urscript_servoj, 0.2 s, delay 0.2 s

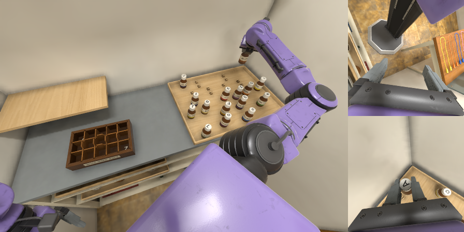R joints 112 108 79 79 -107 -75 -114, 350 -852 221, 27 -66 -70, -93 -37 0, 28. L joints 167 0 10 139 22 -68 66, 239 200 165, -50 1 -86, -54 77 32, 94. Torso joints 735. Base. Head -44 55. Camera 102 -50 640, 41 -40 -82, -69 -72 0
servoj([1.9524, 1.8783, 1.3775, 1.3823, -1.8738, -1.3150, -1.9922]) # right
rq_move(179) # right
servoj([2.9120, 0.0000, 0.1761, 2.4236, 0.3796, -1.1896, 1.1511]) # left
rq_move(0) # left
set_torso([0.735])
set_base([0.000, 0.000, 0.0000])
set_head([-0.7677, 0.9633])

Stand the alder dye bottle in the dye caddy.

servoj([1.9390, 1.9419, 1.4258, 1.7581, -1.8177, -1.5039, -1.8273]) # right
rq_move(205) # right
servoj([2.9123, 0.0007, 0.1753, 2.4242, 0.3791, -1.1884, 1.1501]) # left
set_base([0.000, 0.000, 0.0001])
